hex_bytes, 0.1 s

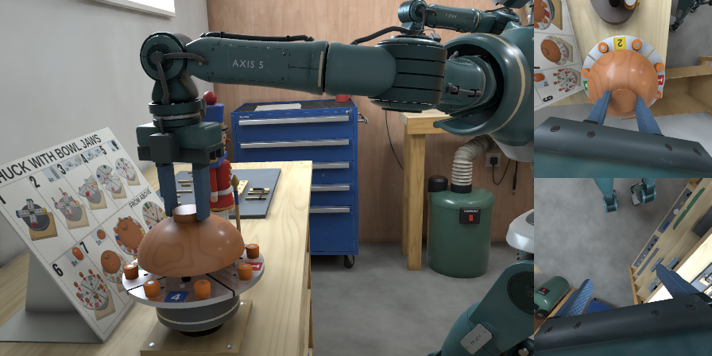R 401 120 1309, 0 100 0, -79 0 -61, 110. L -126 205 614, 0 100 0, 91 0 -41, 43. Base. Camera 403, -1 26 97, 100 6 0

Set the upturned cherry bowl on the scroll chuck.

8008008008008008000008097FC810800800800B3D800800800
